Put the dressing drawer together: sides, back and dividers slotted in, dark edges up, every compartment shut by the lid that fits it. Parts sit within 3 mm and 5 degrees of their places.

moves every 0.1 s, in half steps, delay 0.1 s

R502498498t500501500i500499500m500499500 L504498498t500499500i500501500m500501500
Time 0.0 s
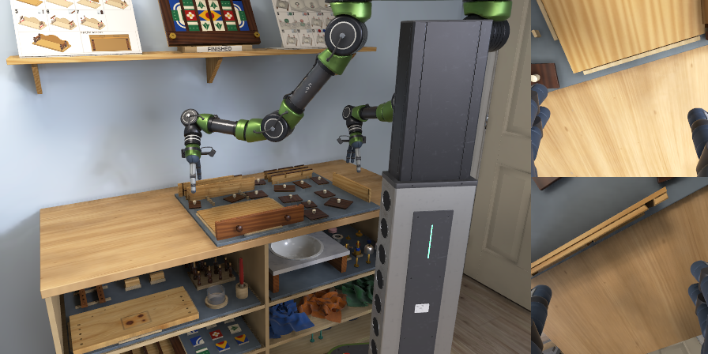C519 R596651728500600500489500599126t500425646i512574647m488574647e636569674 L428639632500600500510500401126t500575645i512426647m488426647e508581621

R500498502508500506500t500509500i500491500m500491500 L524496507502500508500t500491500i500509500m500509500
R498496506522500513500t500512500i500488500m500488500 L559496520507500520500t500488500i500512500m500512500
R502496500535496519500t500511500i500489500m500489500 L597496531509498528500t500489500i500511500m500511500
R514494486543492523500t500510499i500490499m500490499 L625494536513498532500t500489500i500511500m500511500
R525492465543486521500t500511500i500489500m500489500 L637496536517498529500t500489500i500511500m500511500
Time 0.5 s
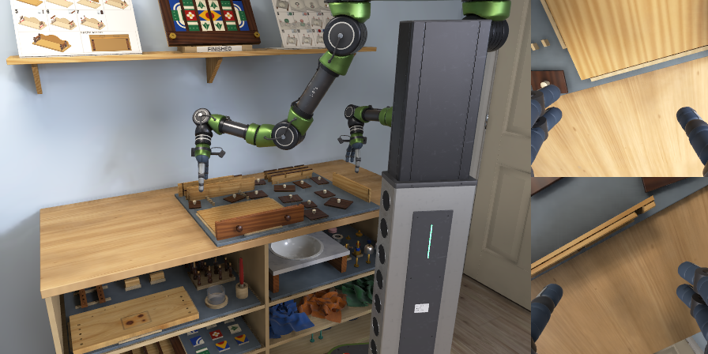C519 R595650729492599515488484598104t500438646i512560647m488560647e642580664 L439639637487599504511505401105t500562646i512439647m488439647e524591618

R532490449543480517500t500511500i500490500m500490500 L641500535519498527500t500489500i500511500m500511500
R538488441538474511500t500510501i500493501m500493501 L639504535521496521500t500489500i500511500m500511500
R540488437538470505500t500502500i500497500m500497500 L637506538523492519500t500489500i500511500m500511500
R538490441534464499500t500508500i500493500m500493500 L637508538527488515500t500489500i500511500m500511500
R536492445532462493500t500520498i500484499m500484499 L637508540528486511500t500489500i500511500m500512500
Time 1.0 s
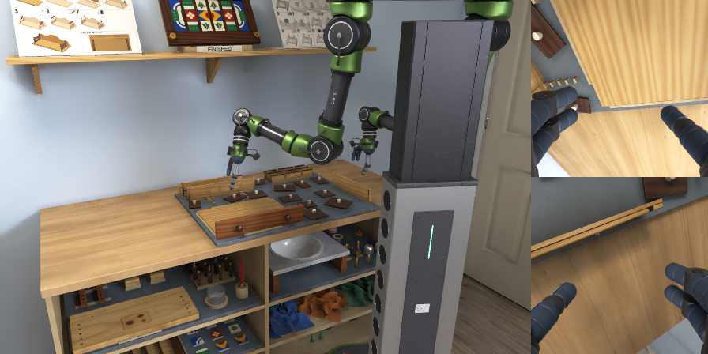C519 R603648718479589540471455585079t500452646i512548647m488548647e655595639 L470640646469593519513524404069t500544646i512457647m488457647e554600607

R532494451528460489500t500505500i500497500m500497500 L637508540528482507500t500489500i500512500m500512500
R529496455524458485500t500493500i500505500m500505500 L635510544530478503500t500488500i500512500m500512500
R527498457519458481500t500487500 L630512548530472501500t500488500i500512500m500512500
R523498461515458477500 L620512552530468497500t500487500i500513500m500513500
R523500461513458476500 L612510556530466493500t500498499i500502499m500502499
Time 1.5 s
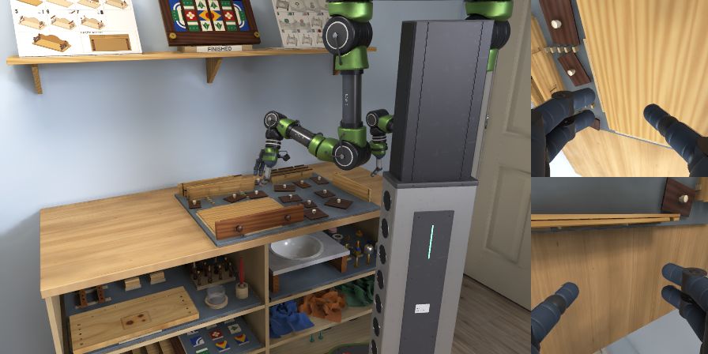C519 R608648710476585546446449566082t500450646i512549647m488549647e663599626 L494641655463588530527541413039t500528646i512473647m488473647e571599593

R523500463511458474500 L606508561528464491500t500488497i500509498m500509498
R523500461509458472500 L604508557526462485500t500495500i500505500m500505500
R525500459509460472500 L606508549523462481500t500489497i500508498m500508498
R527498457507460472500 L607506539521462475500t500480492i500516495m500516495
R529498455505460472500 L611506528517464471500t500496499i500503499m500503499
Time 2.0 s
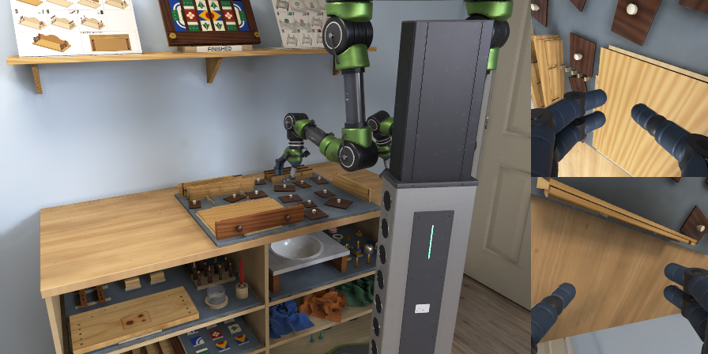C519 R613648702479587545420458543084t500449645i512550647m488550647e667600619 L516643666462586535552551432015t500515643i512483645m488483645e572598585

R530496453503458470500 L613502518513466466500t500506503i500497502m500497502
R532496449503458470500 L613502514511468462500
R534496445503458470500 L616500512509472460500
R536496441501458472500 L623500516507474458500
R542496435501458474500 L627498522503480456500
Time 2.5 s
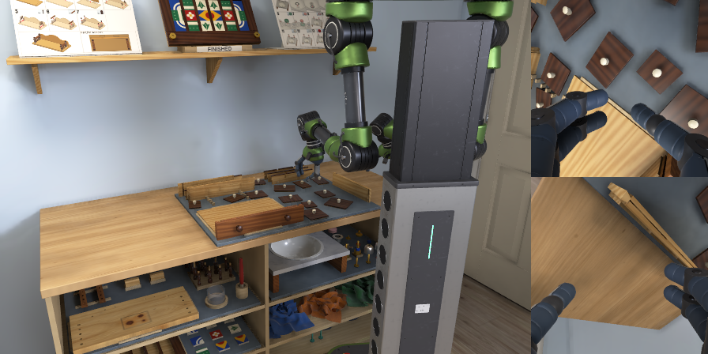C519 R620647690484590541403478513084t500449645i512550647m488550647e673600612 L542644669478591534579537451023t500520645i512481646m488481646e571597579

R546494430501456474500 L631500530499484458500t500501500m500499500
R548496426501456476500 L633500534497490460500
R549498422501454478500 L635502540495492466500
R552500424501454484500 L635504542495494470500
R552500426504452486500 L635508544493494476500
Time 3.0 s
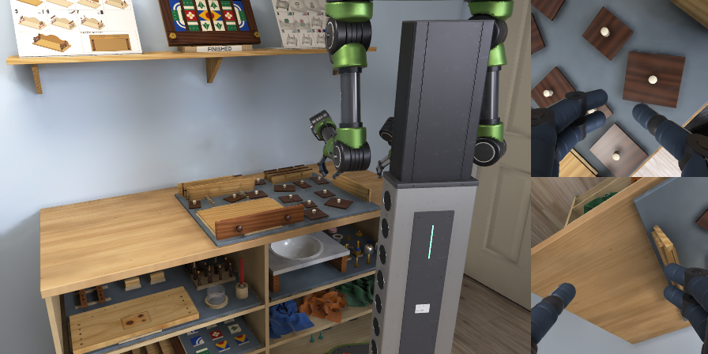C519 R629647677487592537402492484084t500449645i512550647m488550647e688598602 L567644675497595530588517457024t500521645i512480647m488480647e564598581

R548500430506452492500 L635510544493492480500
R544500437506450494500 L636512546495490484500
R540498441508450498500 L636512546498486488500
R538498445508450502500 L636512546500484488500
R538496445510450504500 L636508546502482490500
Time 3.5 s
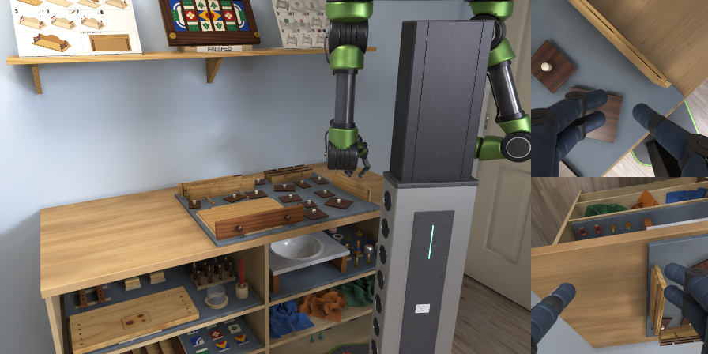C519 R637647664478591535413498451084t500449645i512550647m488550647e709590592 L595646684504596527593506463024t500521645i512480647m488480647e559600591

R538496445510450504500 L638506546506480488500
R536496445510450506500 L637504544506478488500
R536496445508450506500 L637502542506478486500
R536498443508452506500 L637500542504476486500
R536500439506452506500 L637500544502476486500
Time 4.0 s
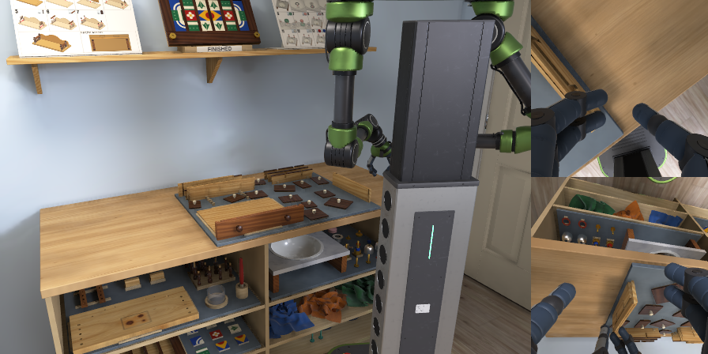C519 R645646653463588530435499424084t500449645i512550647m488550647e729575586 L622648692507595529598500478024t500521645i512480647m488480647e562600603

R534504441504456504500 L634504552498474486500
R532508447502460502500 L630508560494476490500
R525508461500470500500 L628506568490480494500
Re529472515 L626498572490484498500
Re515488516 L626498562490488502500
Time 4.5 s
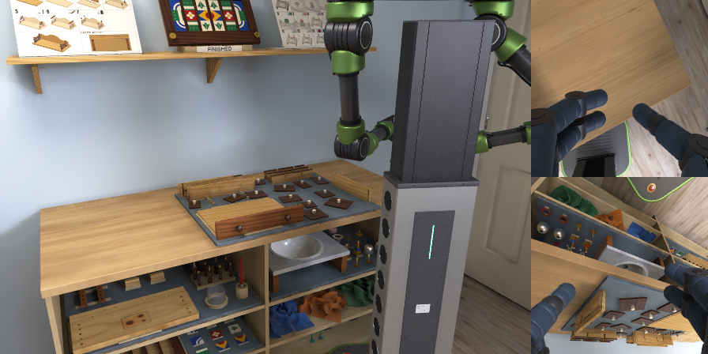C519 R651648643455587521457500410084t500449645i512550647m488550647e741563586 L652649705507597525600494495024t500521645i512480647m488480647e576597621

R498500494e513496526 L627504544490492506500
L621512524492494508500
L608512510494496508500
L578508501
Re504498508
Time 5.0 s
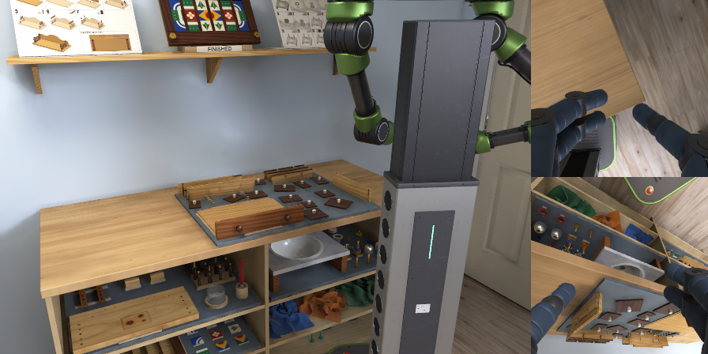C519 R651648643455587521457500409084t500449645i512550647m488550647e742563588 L673651710501598520600499499024t500521645i512480647m488480647e595587637

L514498496
hold
L498498498500500500500
Re506498508
hold
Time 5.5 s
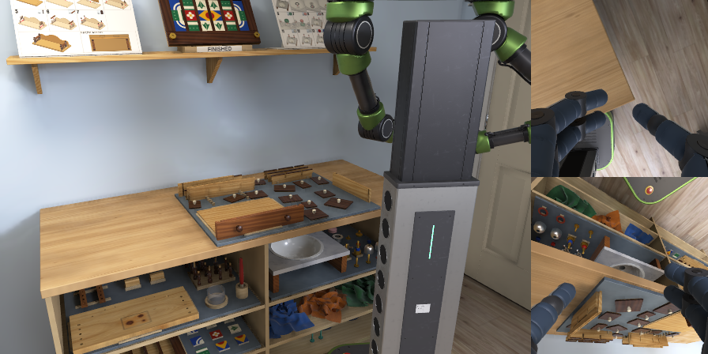C519 R651648643455587521457500410084t500449645i512550647m488550647e742563589 L675651709501598520600500499024t500521645i512480647m488480647e597586638

hold
hold
hold
hold
L496496496
L496496496
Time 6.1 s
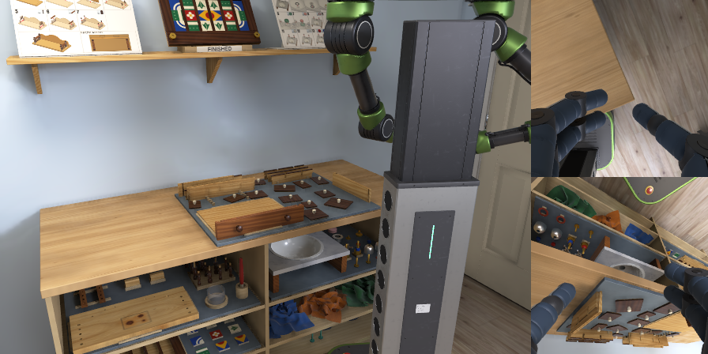C519 R651648643455587521457500410084t500449645i512550647m488550647e742563589 L675651709500598520600500499024t500521645i512480647m488480647e597586638

Re504498506
hold
hold
hold
B500502503
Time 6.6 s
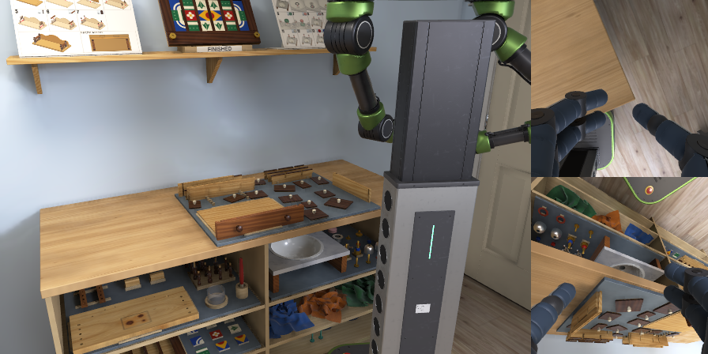C519 R651648643455587521457500410084t500449645i512550647m488550647e742563589 L675651709500598520600500499024t500521645i512480647m488480647e596586637

B499508513
L496498498 B497519528
B495530545
B494539558
B492545567
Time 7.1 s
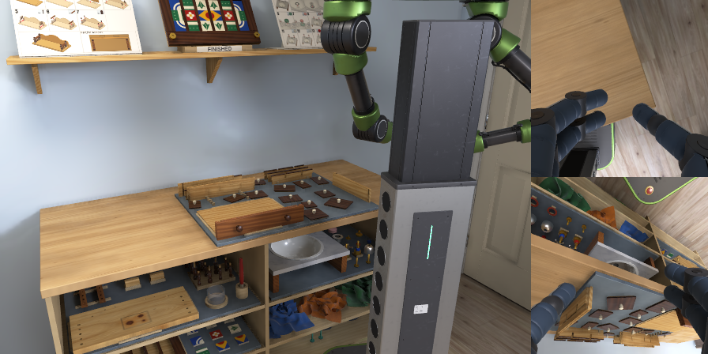C519 R638648644453587516466499406084t500449645i512550647m488550647e730564601 L655651712498598520600500509024t500521645i512480647m488480647e579587631

B492547570
B492546569
B493541562
B493534552
B495524538
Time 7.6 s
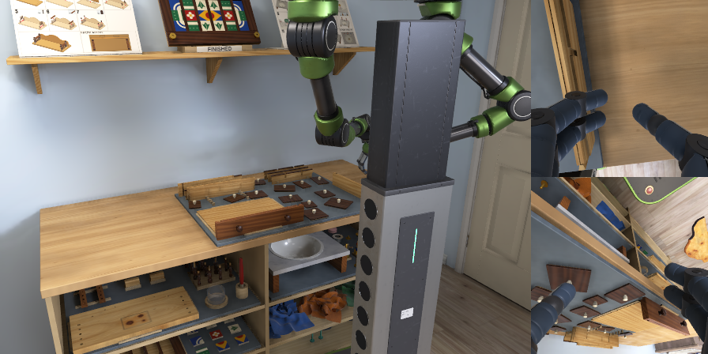C519 R598647638451587504491500400084t500449645i512550647m488550647e703563618 L597651708494598519594499534024t500521645i512480647m488480647e549586613

R506500500500500502500 B498513522
Re500500510
Re500500514
Re499500524
Re499500526
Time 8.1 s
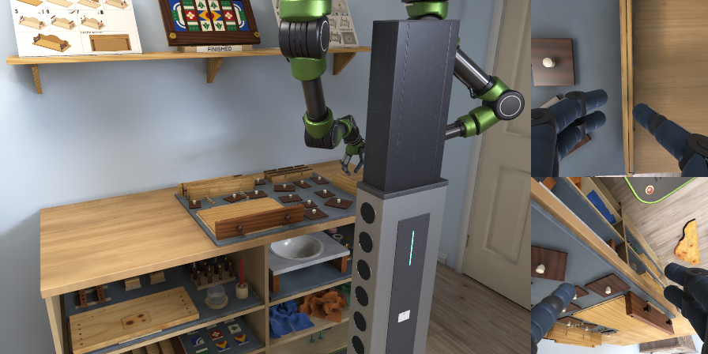C519 R594648636450587502495500400084t500449645i512550647m488550647e699563619 L590651707493598519593500537024t500521645i512480647m488480647e545586610

Re499500528
Re499500528
Re501500526
Re501498526
Re501498526
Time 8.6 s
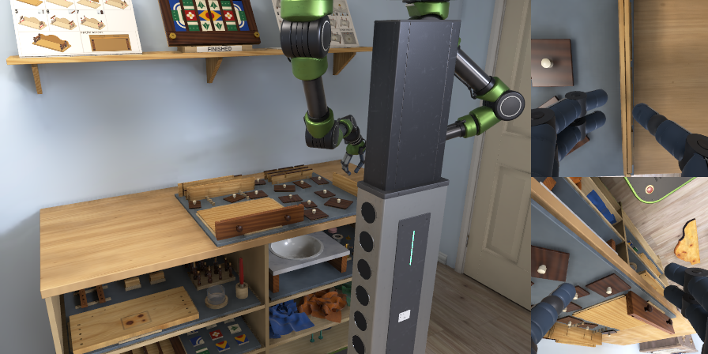C519 R593647636450587502495500400084t500449645i512550647m488550647e699563619 L590651706493598519593500537024t500521645i512480647m488480647e545586610

Re501500526
Re499500526
R498498496e499500528
hold
R498498496e502498494 L500498498502498502500
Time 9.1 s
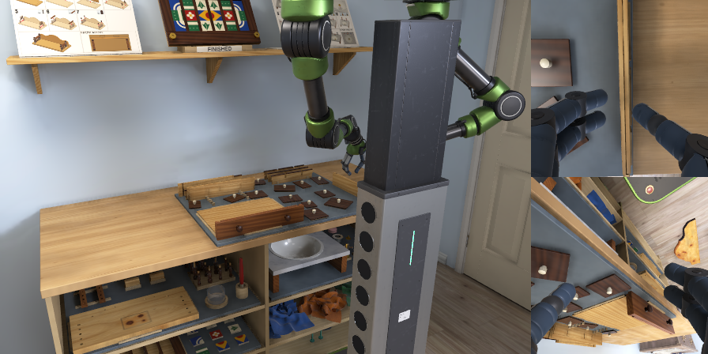C519 R594647636450587502495500400084t500449645i512550647m488550647e698563621 L590651707493598519593500537024t500521645i512480647m488480647e545586610

R500500498 L506500502506492508500
L510502504510486514500
L512502504513484516500
L512504504513482518500
Re500500508 L510508504511484516500
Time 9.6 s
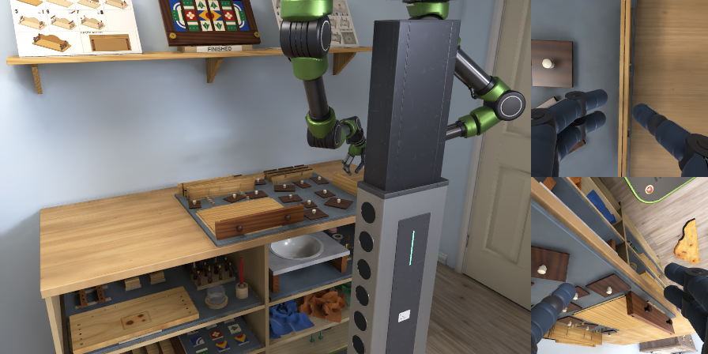C519 R594648636450587502495500400084t500449645i512550647m488550647e699563617 L592652708483596523589505545024t500521645i512480647m488480647e548586610

L508508502508486514500
hold
hold
hold
hold
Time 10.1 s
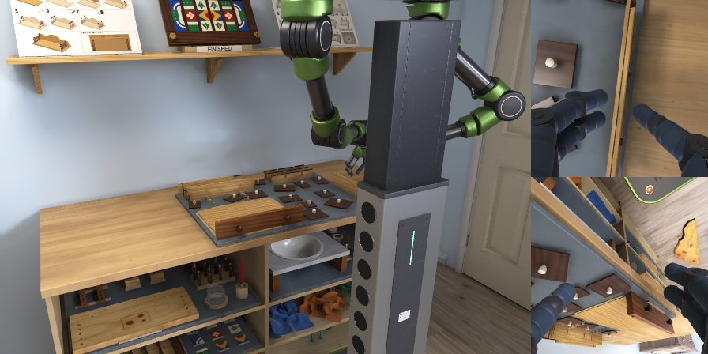C519 R594648636450587502495500400084t500449645i512550647m488550647e699563618 L593653708476594525586508551024t500521645i512480647m488480647e551585610

L496526500
L494552502t500496500i500504500m500504500
L494568502t500495500i500505500m500505500
Re500498510 L496562500t500495500
L496542498t500495500i500505500m500505500
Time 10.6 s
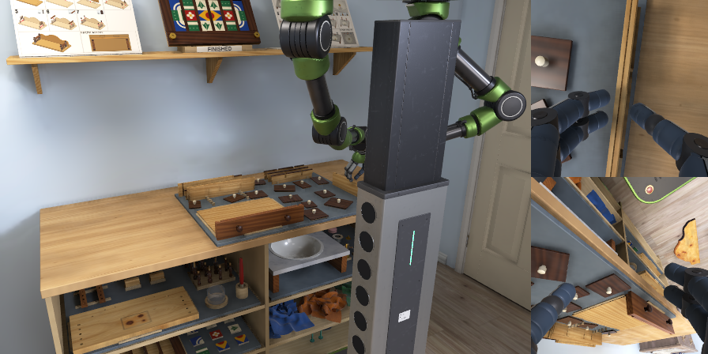C519 R594648636450587502495500400084t500449645i512550647m488550647e699563617 L592662709476594525586509551016t500517645i512484647m488484647e552583613

L498522496t500495500i500505500m500505500
Lt500495500i500505500m500505500
Lt500495500i500502500m500505500
Lt500494497i500505498m500505498
L498494498t500482490i500515493m500515493
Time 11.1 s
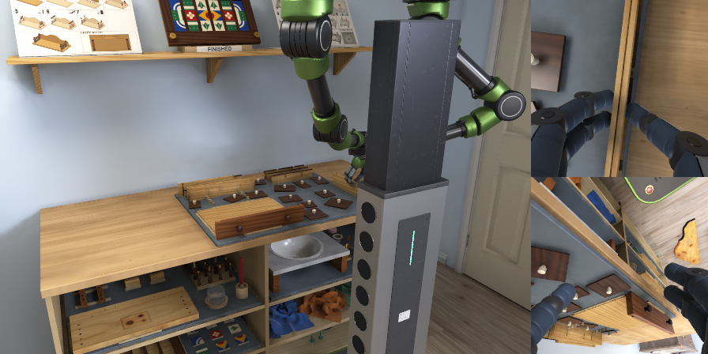C519 R594648636450587502495500400084t500449645i512550647m488550647e699563617 L592665709476594526586508551008t500513646i512487647m488487647e552582613

Re500500510 L498466502500504498500t500471481i500524487m500524487
L494436504498508496500t500469480i500526486m500525486
L476424495494512494500m500525486
L453432482492512492500t500471482m500526486
Re500498506 L421448471492508490500
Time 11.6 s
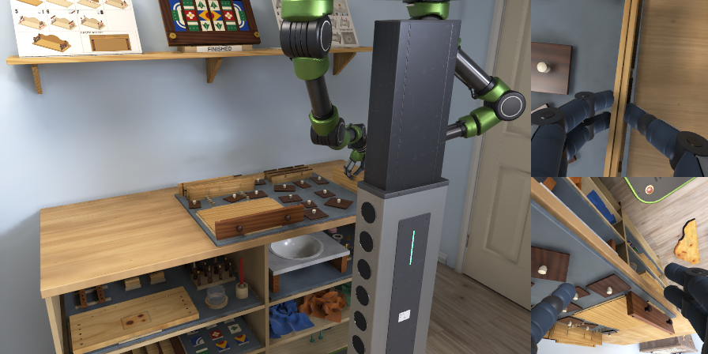C519 R594648637450587502495499400084t500449645i512550647m488550647e699563617 L589655709480595524589507546005t500511644i512488646m488488646e548586610

L397460465494504488500
L381470458500500490500
L376478450504498492500
Re500500506 L382488430508498494500
L389494414512498496500
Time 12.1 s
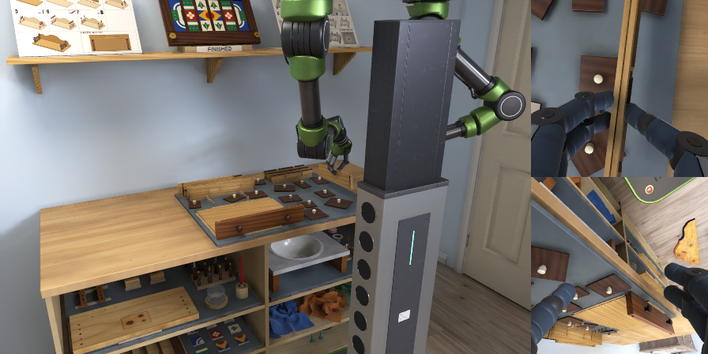C519 R594648636450587502495499400084t500449645i512550647m488550647e699563617 L564649698488596525589500545005t500511644i512488646m488488646e535595595

L395494403512498500500
L395488403512500502500
L389484412510498506500
Re500500510 L385482420506498508500
L380482428502496508500
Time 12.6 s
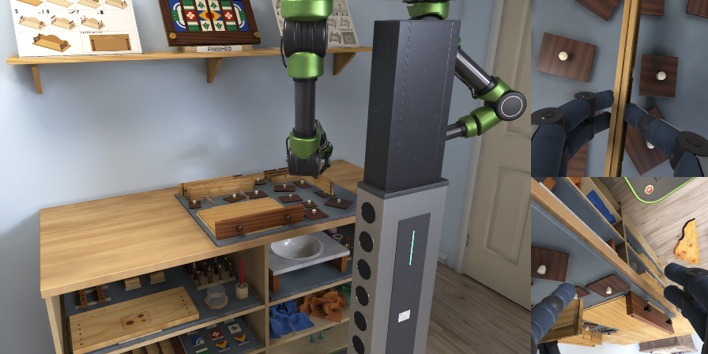C519 R594648636450587502495500400084t500449645i512550647m488550647e699563617 L542646681486594532589498546005t500511644i512488646m488488646e527600571

L378482434498496508500
L374484436496496508500
Re500500506 L374484436496496508500
L376488434494498506500t500472483
L376494432494498506500
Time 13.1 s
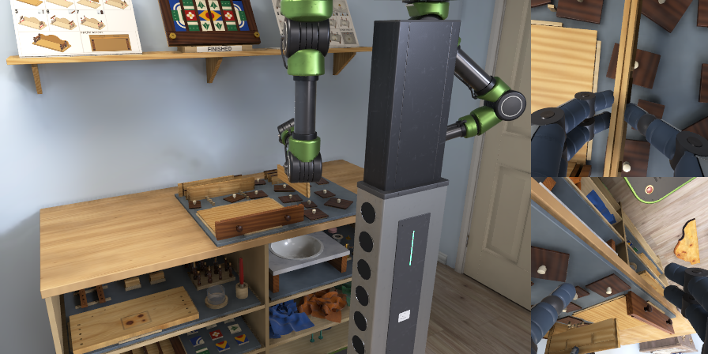C519 R594648636450587502495500400084t500449645i512550647m488550647e699563618 L519643669481593530588503547005t500511644i512488646m488488646e527600559

L376498432492498506500
Re500500506 L376500432
L376500432494498504500
L376500432
L374498432
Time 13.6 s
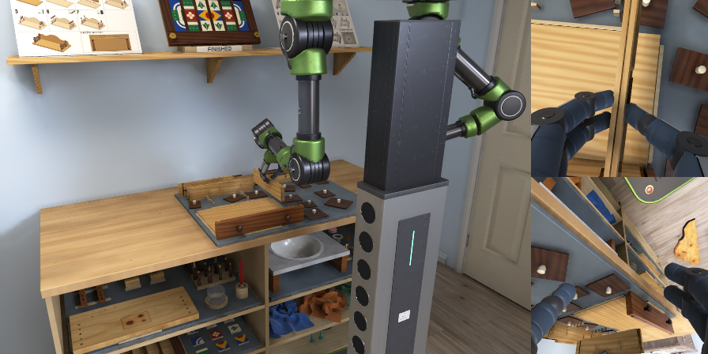C519 R594648636450587502495500400084t500449645i512550647m488550647e699563618 L493643655479594526588506548005t500511644i512488646m488488646e531600557

Re500500508 L374498432498500502500
L374500432
L374502432
L374502434500502502500
Re500500506 L372502434
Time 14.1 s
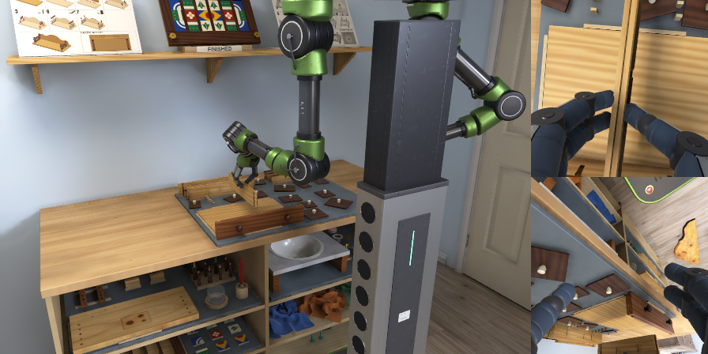C519 R594648636450587502495500400084t500449645i512550647m488550647e699563617 L465644640478594527588507547005t500511644i512488646m488488646e529600562

L374502432500500502500
L376504432500498502500
L386506434500496502500
Re500500506 L402510439498494502500
L435508456
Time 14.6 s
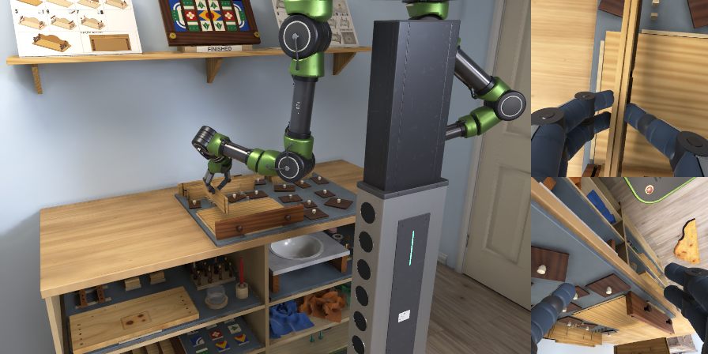C519 R594648636450587502495500400084t500449645i512550647m488550647e699563617 L444645628477594527587507548005t500511644i512488646m488488646e518600568

hold
hold
L500498498500500502500
hold
hold
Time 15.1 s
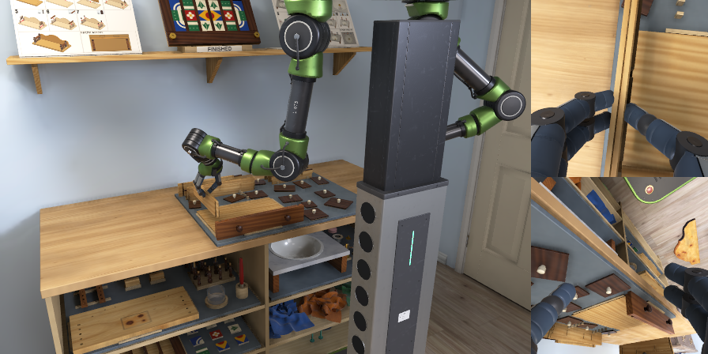C519 R594648636450587502495500400084t500449645i512550647m488550647e699563617 L439646626476594526587508549005t500511644i512488646m488488646e516600569

hold
hold
Lt500473484i500526486m500527485
L502500500
Re498500512
L502500500
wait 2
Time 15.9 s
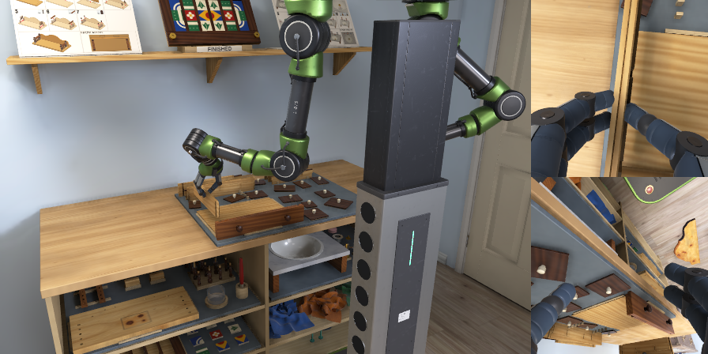C519 R594648636450587502495500400084t500449645i512550647m488550647e699563618 L440646626476594526587508549005t500511644i512488646m488488646e516600569

hold
L504502498498498502500
L506508498496498506500
L506512498
Re500500510 L504514498
L502514498
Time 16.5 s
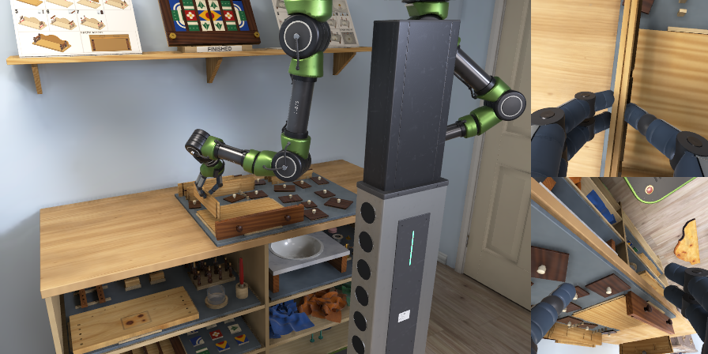C519 R594648636450587502495500400084t500449645i512550647m488550647e699563617 L440647626474593524586511550005t500511644i512488646m488488646e518600568

L500514498
L500510500
Re500500506 L500506498
hold
hold
